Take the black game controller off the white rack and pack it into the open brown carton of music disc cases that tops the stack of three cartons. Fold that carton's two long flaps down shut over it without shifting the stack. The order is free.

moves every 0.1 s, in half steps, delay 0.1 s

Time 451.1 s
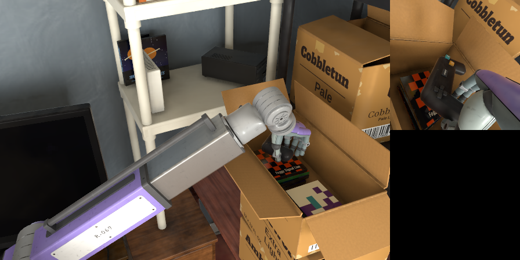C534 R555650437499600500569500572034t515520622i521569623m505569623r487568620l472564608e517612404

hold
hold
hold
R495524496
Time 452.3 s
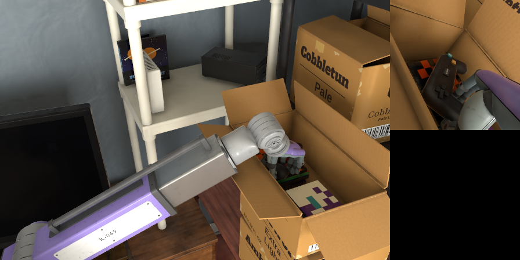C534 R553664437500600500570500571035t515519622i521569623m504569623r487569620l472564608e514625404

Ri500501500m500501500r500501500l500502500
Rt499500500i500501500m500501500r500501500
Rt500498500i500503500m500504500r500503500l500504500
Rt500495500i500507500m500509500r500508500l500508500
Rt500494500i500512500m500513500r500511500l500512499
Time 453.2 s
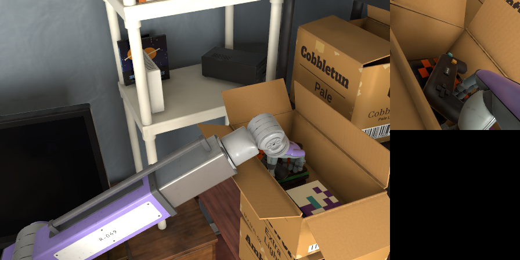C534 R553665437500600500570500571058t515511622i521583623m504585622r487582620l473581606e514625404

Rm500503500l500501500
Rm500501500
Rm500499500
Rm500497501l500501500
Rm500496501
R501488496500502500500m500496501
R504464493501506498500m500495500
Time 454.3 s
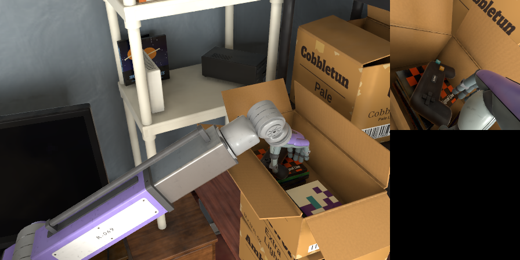C534 R556653436504600502575496566064t515508622i521588623m504587623r488587620l472588605e514615403

R541398495508520488500
R542400498508522488500
R548404499508522486500
R554410501508522486500
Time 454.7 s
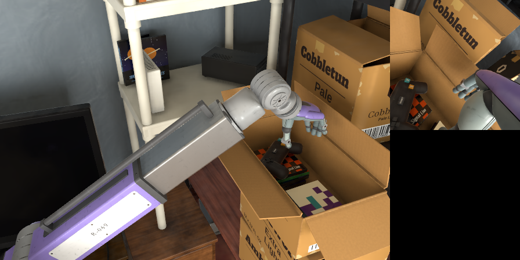C534 R564632436512599506583487554066t515507622i521589623m504588623r488589620l472590604e517599404

R559430505508522488500
R560458507507522490500
R554494507507518490500
R543522504505514491500
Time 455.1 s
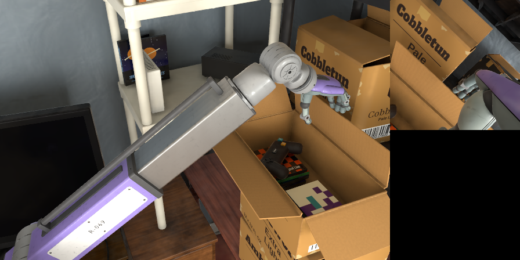C534 R576617437521597509589477540066t515507622i521589623m504588623r488589620l472590604e522589408

R527542500504510495500
R513550499
R492546493501502498500
R467532484501500498500
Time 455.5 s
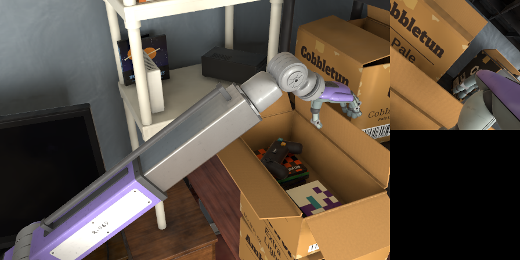C534 R583622438525596509591473533066t515507622i521589623m504588623r488589620l472590604e526596410

R445528474506492495500
R429532465513482491500
R428548460518476489500i500498500
R434564460520474487500
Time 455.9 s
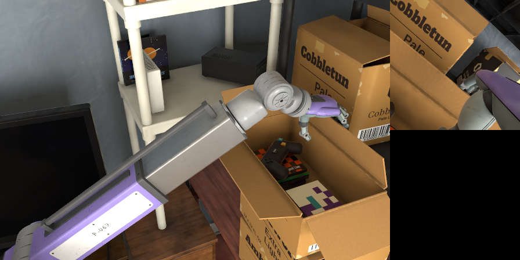C534 R574630435528595515588468536067t515507622i521590623m504588623r488589620l472590604e516604403

R449570467518476489500
R465568475515480492500i499497501
R482556484510486495500
R492544491
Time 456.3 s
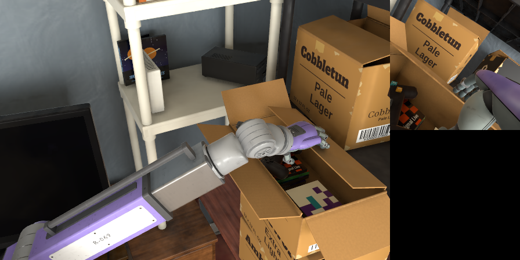C534 R564641430533590530579457544068t515507622i521590622m504590623r488589620l472590604e506622390

R489518487502496499500m501497499
R479480471502496501500m501496499
R466450451502496501500
R454430437502496501500i500501500m500499500
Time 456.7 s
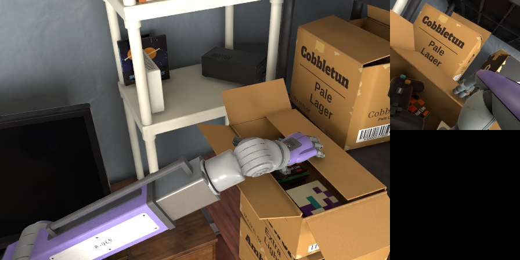C534 R561646427533588535575453547066t515507622i521587623m504589622r488589620l472590604e504627386

R442432427504494499500m499501501
R433442422504494499500
R425456420504494499500
R419468418504494499500
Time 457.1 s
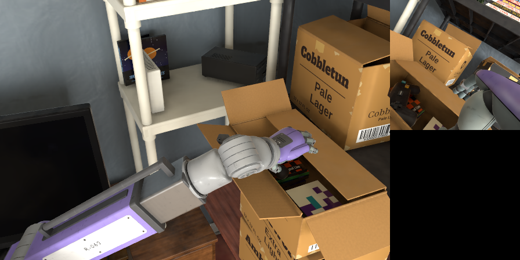C534 R550632413532586539573451549066t515507622i521588623m504588623r488589620l472590604e495617373

R416480415504492499500
R417486413504492499500
R428502419505492497500
R443524425505492497500
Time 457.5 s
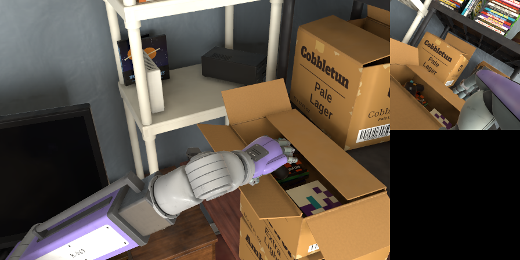C534 R534627397532585543569449550066t515507622i521588623m504588623r488589620l472590604e481615358

R469544443505494497500
R498554464505494497500
R520552487505494497500
R534542506
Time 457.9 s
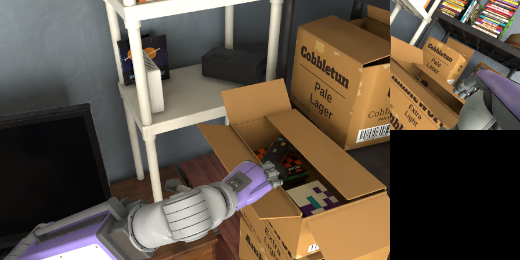C534 R526633387533582547565444551066t515507622i521588623m504588623r488589620l472590604e475623348

R535512514498500499500
R532474511496506501500
R538442511493510504500
R558428517490516507500
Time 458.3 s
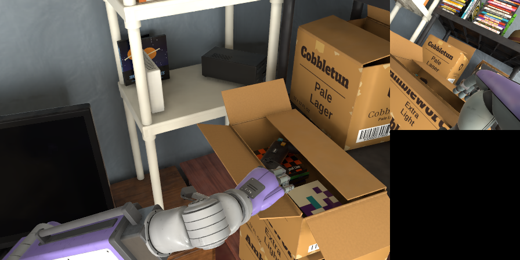C534 R533636389533582547565444552067t515506622i521588623m504588623r488589620l472590604e481625350

R582432526485518508500
R599446533483520508500
R607472533483520510500t499501500
R609500534485522508500
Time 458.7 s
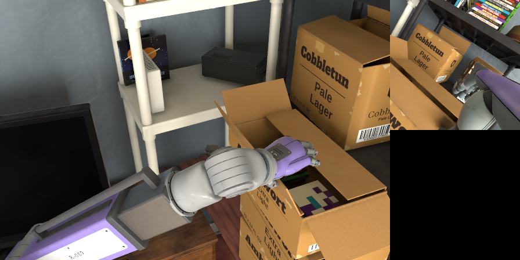C534 R548623393532588535574453549067t516506622i521588623m504588623r488589620l472590604e494608358

R602528529485522508500
R592554527485520508500
R571566521486518506500t498503500
R548568514488514505500
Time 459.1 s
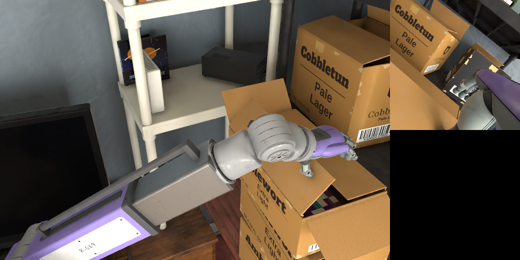C534 R568627400530593521583464542068t516505622i521588623m504588623r488589620l472590604e511604370

R526556505491510502500
R513544499
R505532497t500502499
R503516497500500500500
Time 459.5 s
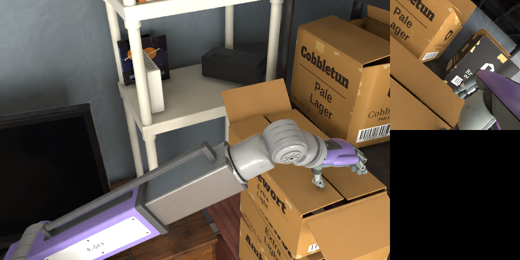C534 R575638402528595512587469538066t514507622i521588623m504588623r488589620l472590604e517612376

Rt501501500
hold
Rt501499501
R499504498t501496501i500502500m500502500r500502500l500502499
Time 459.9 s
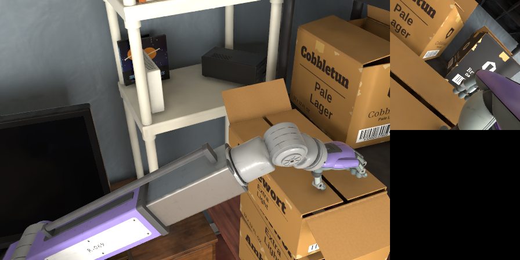C534 R576639402528595512588470538064t514509621i521588623m504588623r488589620l472590604e517613377

R490486493t501491501i500506499m500506500r500505500l500504498
R476464489t501486500i501508498m500509499r500509500l500507497
R461438483t501485500i501510498m500511500l500507497
R454426480t500489500i500510497m500511500r500508500l500507496
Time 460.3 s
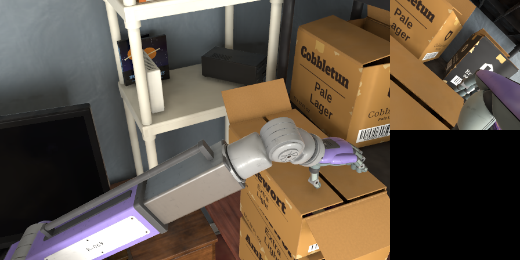C534 R574636401528595512587469538077t515501622i521593622m504594623r488594620l472594602e515610376

R454422480i500507498r500508499l500506497
R457428481
R465442486
R474458488
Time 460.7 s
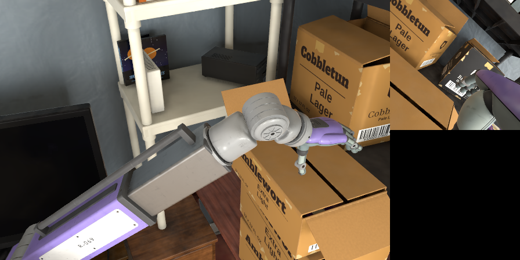C534 R564619398529595512587469538093t515490622i521603619m503604623r488605619l472602598e508597373

R488478492
hold
R499502496
hold
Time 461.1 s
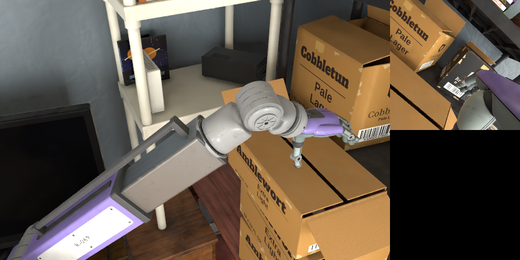C534 R562615397529595512587469538093t515490622i521603619m503605623r488605619l472602598e505592372

hold
hold
hold
R499504496
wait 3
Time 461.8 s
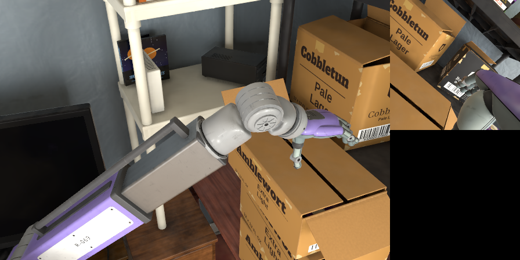C534 R562615397529595512587469538093t515490622i521603619m503605623r488605619l472602598e505592372

hold
hold
hold
hold
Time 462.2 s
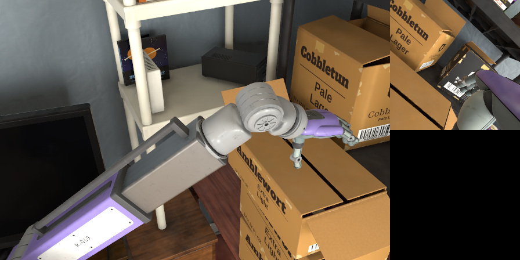C534 R562615397529595512587469538093t515490622i521603619m503605623r488605619l472602598e505592372

hold
hold
hold
hold
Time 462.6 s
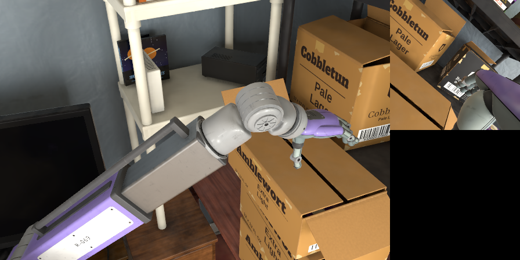C534 R562615397529595512587469538093t515490622i521603619m503605623r488605619l472602598e505592372

done
